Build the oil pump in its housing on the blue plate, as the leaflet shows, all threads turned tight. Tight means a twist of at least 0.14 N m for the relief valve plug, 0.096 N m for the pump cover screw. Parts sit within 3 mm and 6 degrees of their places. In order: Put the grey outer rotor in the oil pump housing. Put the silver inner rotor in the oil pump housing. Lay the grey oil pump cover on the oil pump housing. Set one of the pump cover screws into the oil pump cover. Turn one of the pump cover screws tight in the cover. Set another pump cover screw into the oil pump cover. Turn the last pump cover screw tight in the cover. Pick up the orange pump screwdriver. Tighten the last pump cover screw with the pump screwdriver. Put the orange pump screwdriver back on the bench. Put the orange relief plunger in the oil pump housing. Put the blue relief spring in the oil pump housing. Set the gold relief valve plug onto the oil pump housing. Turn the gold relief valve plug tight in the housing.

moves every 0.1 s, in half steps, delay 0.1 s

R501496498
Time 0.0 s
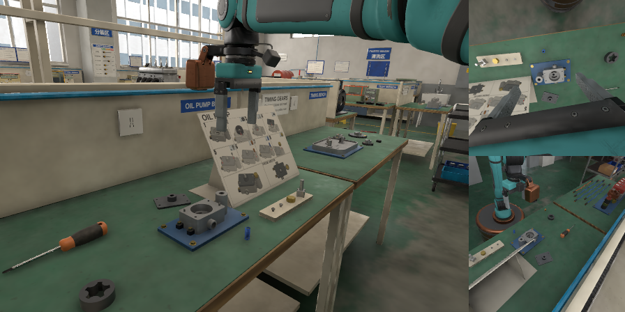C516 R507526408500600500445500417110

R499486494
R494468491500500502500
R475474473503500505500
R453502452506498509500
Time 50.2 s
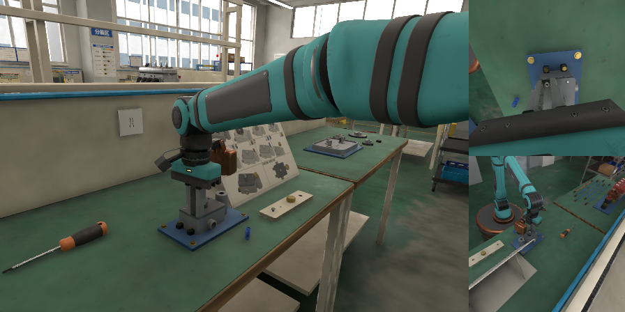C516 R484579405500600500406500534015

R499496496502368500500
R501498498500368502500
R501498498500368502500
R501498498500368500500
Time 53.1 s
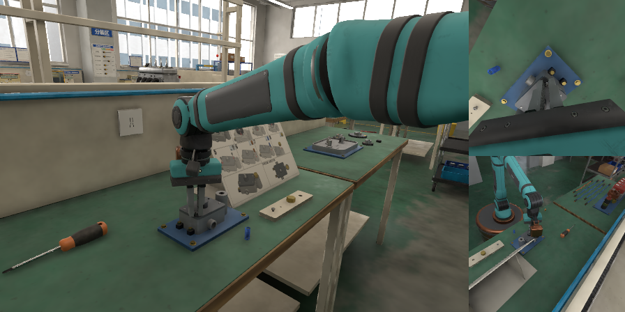C516 R484579405500600499400500490010

R501496498502632500500
R501496498502632500500
R501496498500632500500
R501496498500630500500
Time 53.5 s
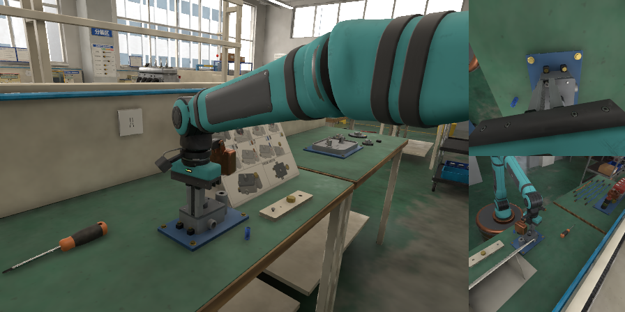C516 R484579405500600500426499568010

R501496498498630500500
R501496498498632500500
R501496498498632500500
R501496498500632498500
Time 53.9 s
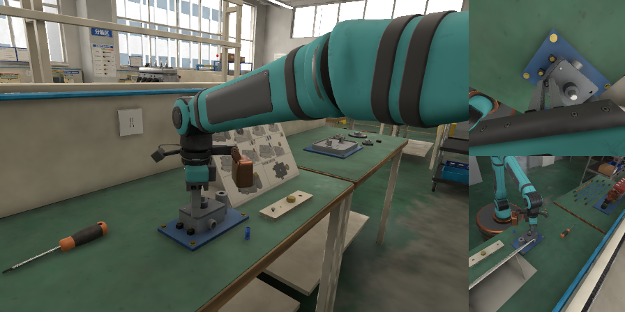C516 R484579405499600500490500599010

R501496498500616498500
R501496498500540500500
R501496498500450500510
R501496498500390500505
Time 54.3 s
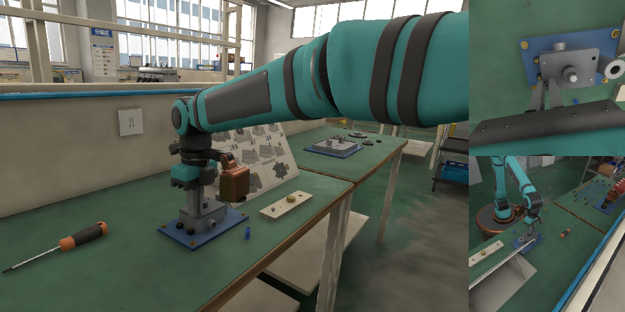C516 R484579405500600500554500584010

R501496498500370500500
R500498498500368500500
R500498498500368500500
R500498498502368500500
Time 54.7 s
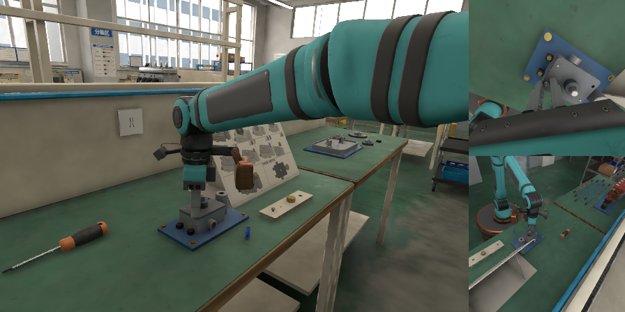C516 R484579405500600500473500596015

R501498496502368500500
R501496496502368500500
R501496498500368500500
R500496498500368500500
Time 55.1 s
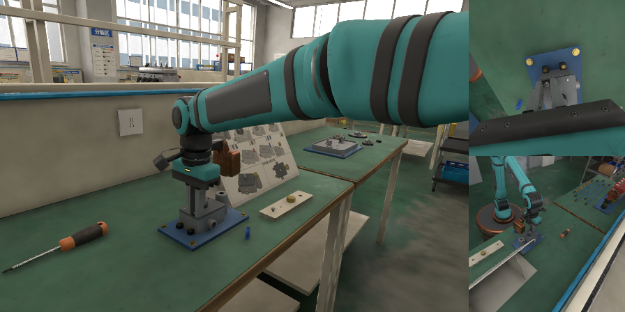C516 R484579405500600500410500544015

R500498498500368500500
R501498498500368500500
R501498498500368500500
R501498498500368502500
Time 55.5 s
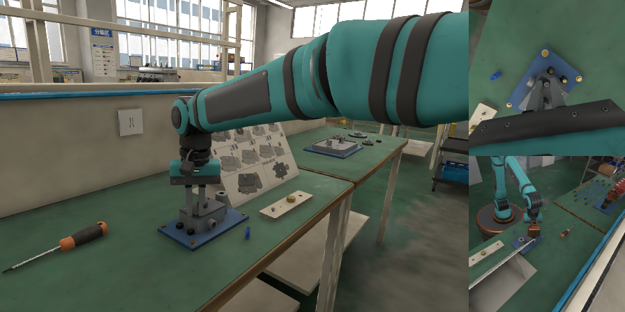C516 R484579405500600500404500472015

R500496498500368502500
R501496498500368500500
R501496498500368500500
R501498498500368500500
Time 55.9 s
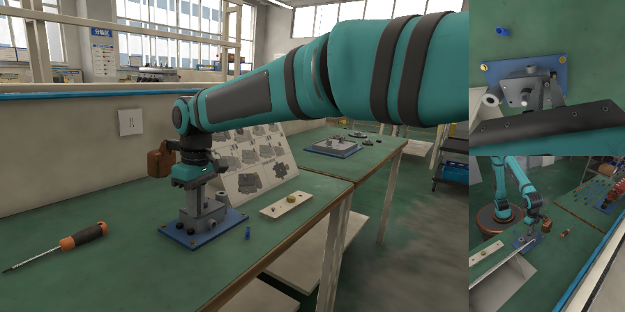C516 R484579405500600500457500410015

R500498498500370500500
R500498498500370500500
R500496498500384500500
R501496498500460500500
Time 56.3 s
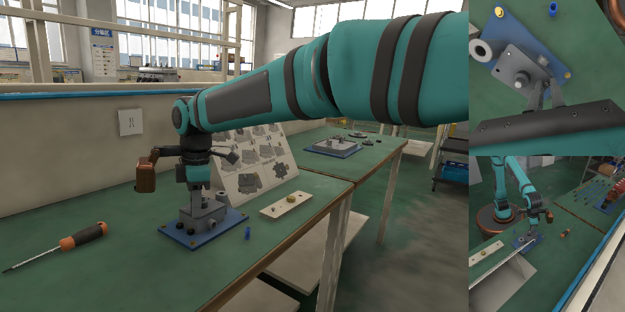C516 R484579405500600500547500412015

R501496498500548500485
R501498498500610500500
R500498498500630500500
R500498498500634500500
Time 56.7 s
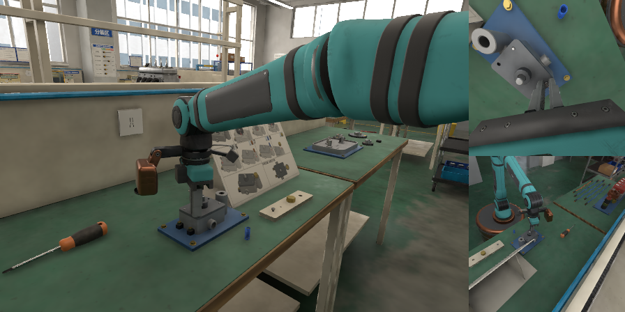C516 R484579405500600500531500405010

R500498498500634500500
R500498498500632502500
R500498498502632501500
R500498498502632500500
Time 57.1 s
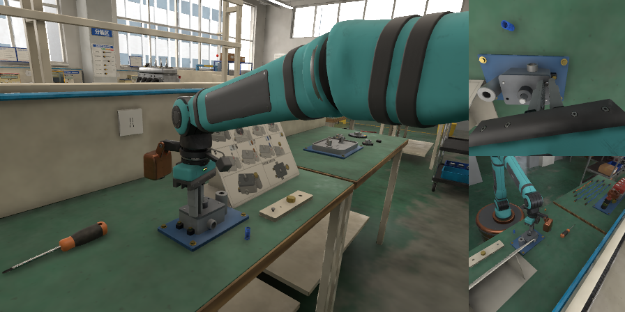C516 R484579405500600499441499419010

R500498498502632500500
R500498498500632500500
R500498498500632500500
R500498498500632500500
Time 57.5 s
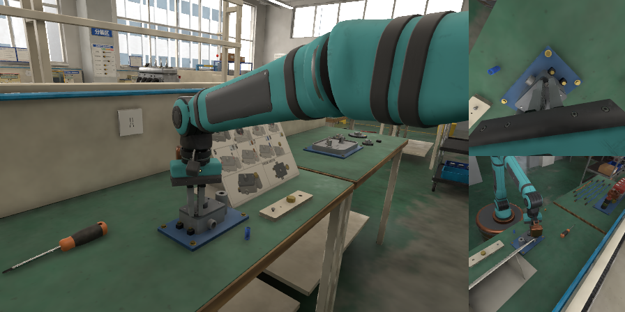C516 R484579405500600500402500480010

R501498498502630500500
R501498498502630500500
R501496498500632500500
R501496498498632500500
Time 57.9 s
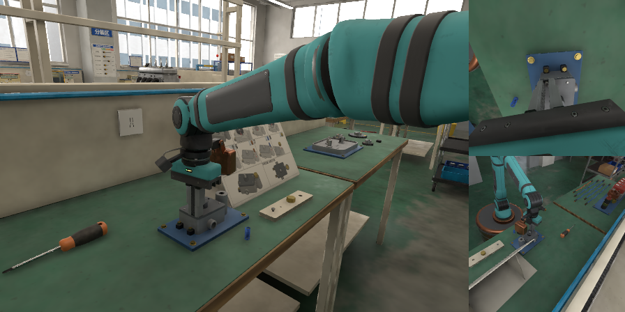C516 R484579405500600501426499567010

R501496498498632500500
R501496498500632498500
R501496498500632498500
R501496498498632500500
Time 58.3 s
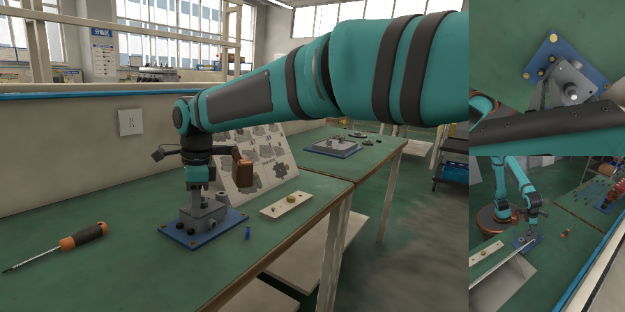C516 R484579405500600501501499600010

R501496498498624500500
R501496498498586500500
hold
R501496498500510500500
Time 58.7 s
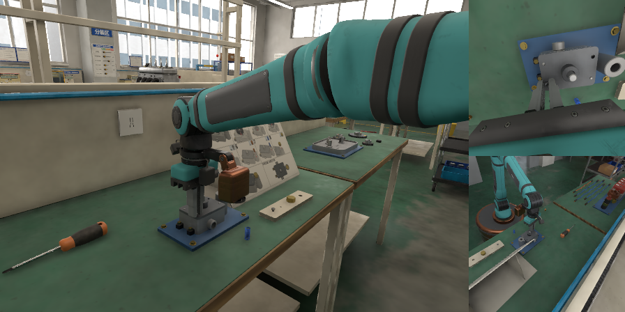C516 R484579405500600500561500579010

hold
hold
R501496498500454500510
R501496498500408500505
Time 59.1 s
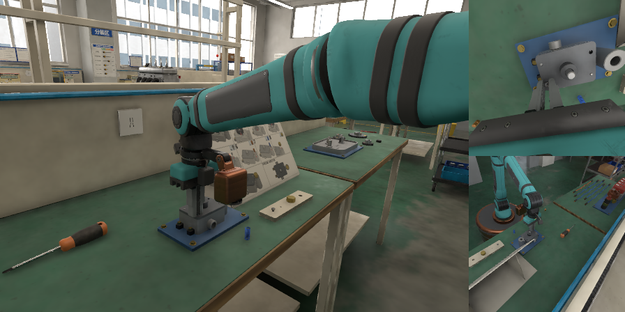C516 R484579405500600500564500577010

R501496498502376500500
R500498498502372500500
R499498496502370500500
R500498498500370500500
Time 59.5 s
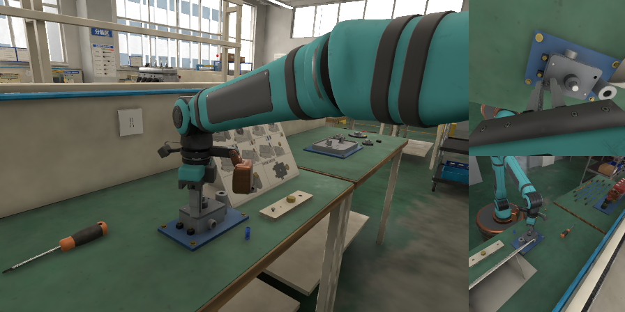C516 R484579405500600500505500600015

R501498498500370500500
R501498498500372500500
R501496496502372500500
R499496496502372500500
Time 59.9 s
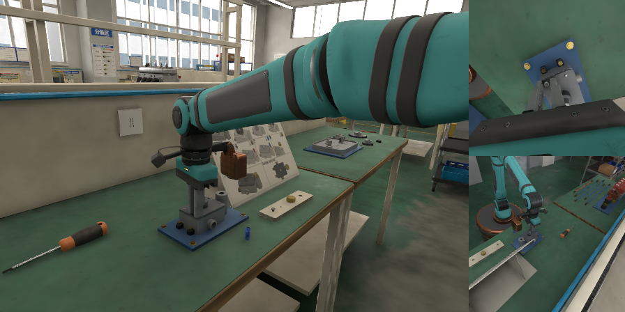C516 R484579405500600499423500564015

R500496498502370500500
R501498498500370500500
R501498498500372500500
R501498498500372502500
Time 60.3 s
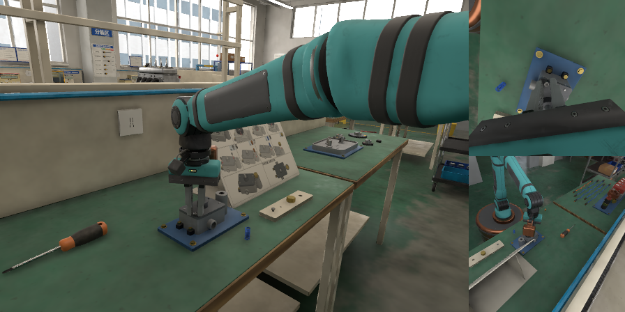C516 R484579405501600500401501487015

R501496498500372502500
R501496498500370500500
R500496498500370500500
R500498498500372500500
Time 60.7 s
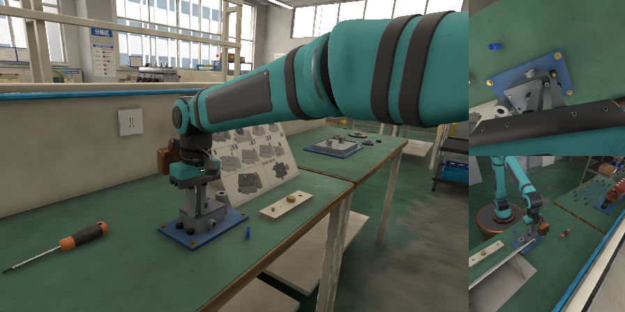C516 R484579405500600500434500425015

R501498498500372500500
R501498498500386500500
R501496498500462500500
R500496498500548500485
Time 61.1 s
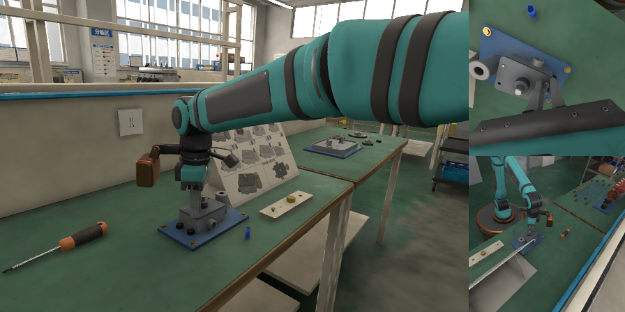C516 R484579405500600500513500401015

R500496498500608500500
R500498498500628500500
R500498498500630502500
R500498498500630502500
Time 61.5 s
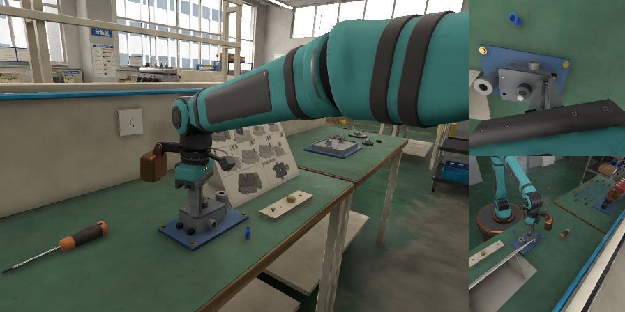C516 R484579405500600500462500408009

R500498498500630500500
R500498498500628500500
R500498498502628500500
R500498498502628500500
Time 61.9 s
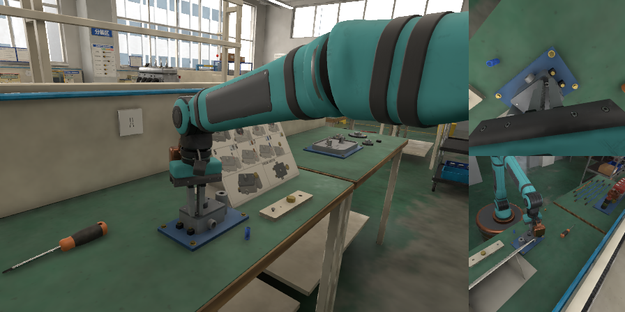C516 R484579405500600499406499465009

R501498498500630500500
R501498498500630500500
R501498498500630500500
R501498498500628498500
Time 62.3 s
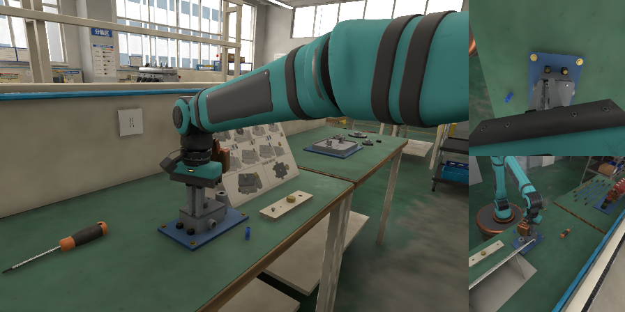C516 R484579405499600500411499545009

R501498498500628498500
R501498498500628498500
R501498498500630500500
R501498498500630500500
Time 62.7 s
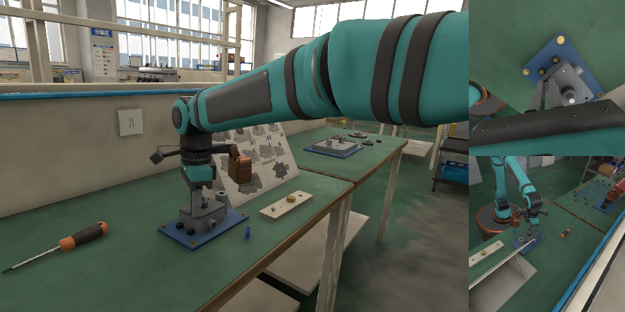C516 R484579405500600500481500598009

R501498498500628500500
R501498498498620500500
R501498498498584500500
hold
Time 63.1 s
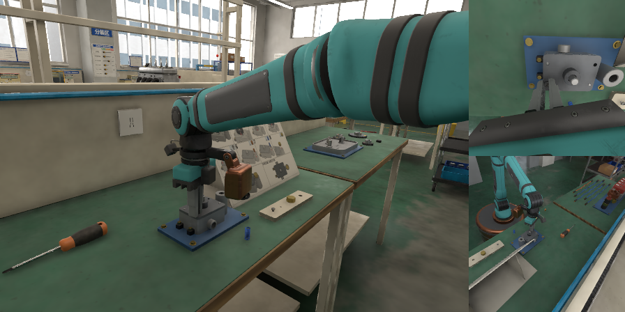C516 R484579405500600500556500583010

hold
hold
hold
R500498498502500500510
R500498498502500500505
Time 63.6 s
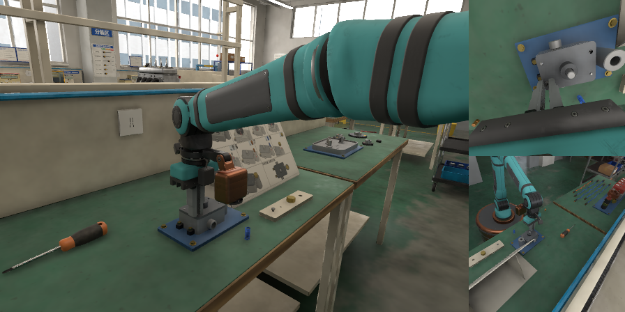C516 R484579405500600500564500577009

hold
hold
R501496498
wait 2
R502476500
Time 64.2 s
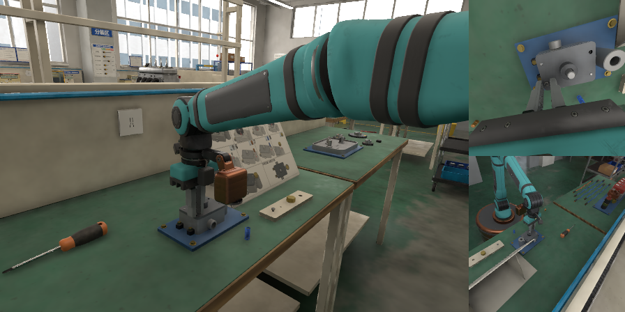C516 R484579405500600500564500577014

R509456502500496500515
R535448518500486500500
R564460534500474500500
R586480549500464500500
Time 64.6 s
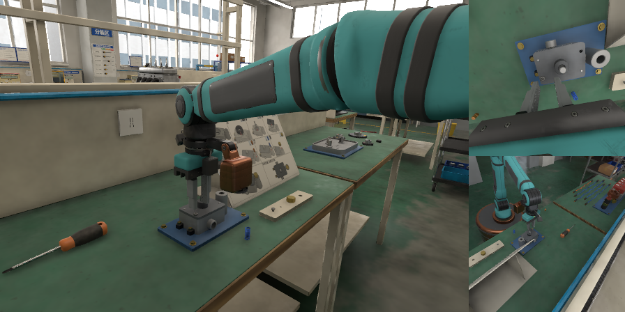C516 R490572408500600500558500581029

R596498555500460500500
R599508558500458500500
R601512557500458500500
R601512557502456500500
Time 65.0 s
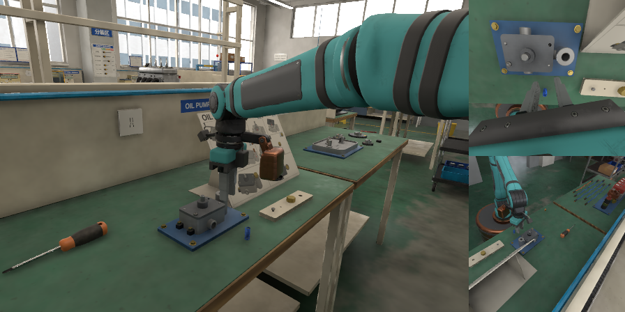C516 R505572417500600500538501592029

R601514557502456500500
R601514557502458500500
R598516556501458498500
R586524549501464498500
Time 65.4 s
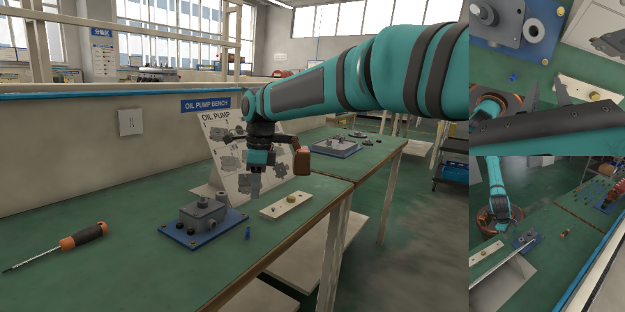C516 R523575428499600500511501599029

R569534538501470498500
R543538524502482500500
R521536509
R506522501
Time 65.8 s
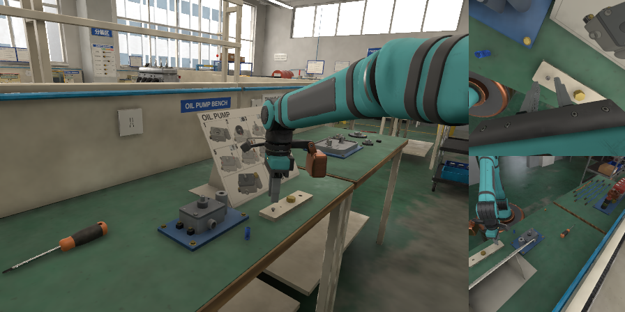C516 R535582435499600500494500600029

R501510498
hold
hold
hold
R501508498
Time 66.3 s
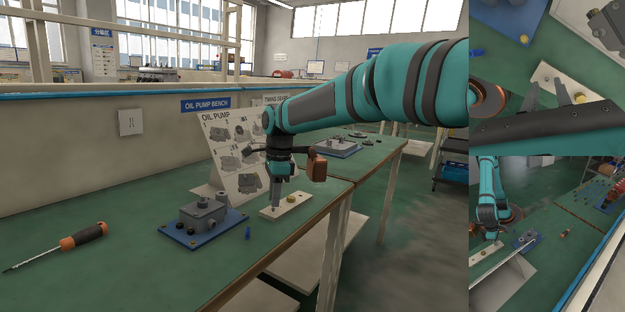C516 R535584435500600500494500600029

R500520498
R500528500
R500524498
R501514498
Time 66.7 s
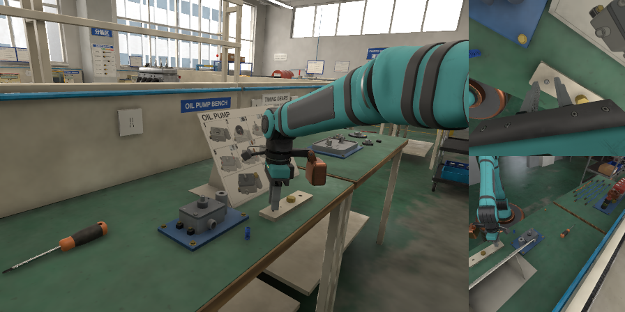C516 R535588435500600500494500600029

hold
hold
R501496498500500500470
hold
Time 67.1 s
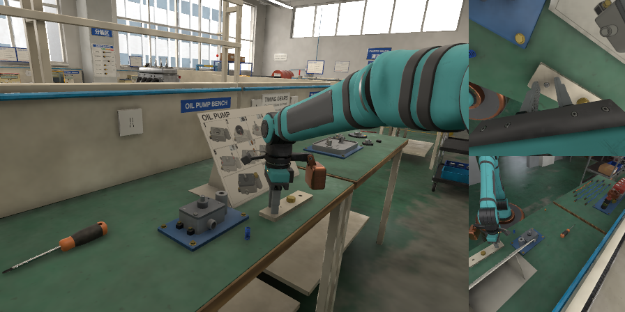C516 R535590435500600500494500600029

hold
hold
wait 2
R500476498
R495452497500498500500
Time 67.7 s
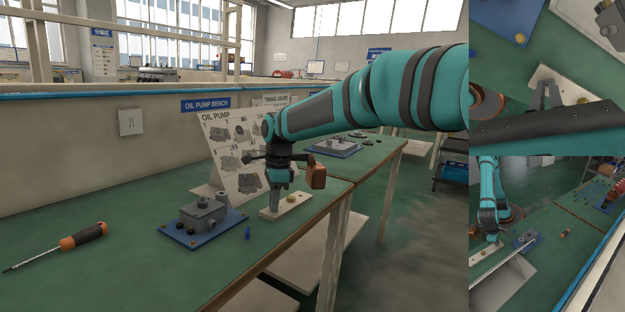C516 R535590435500600500494500600010

R475422492500490500500
R452412487500482500500
R420422483500472500500
R396442480500464500500
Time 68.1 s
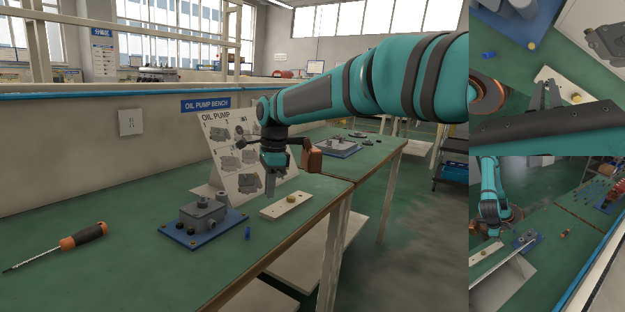C516 R527575434500600500484500599010

R384458479500458500500
R381464478500456500500
R381466476500458502500
R383474477500460502500
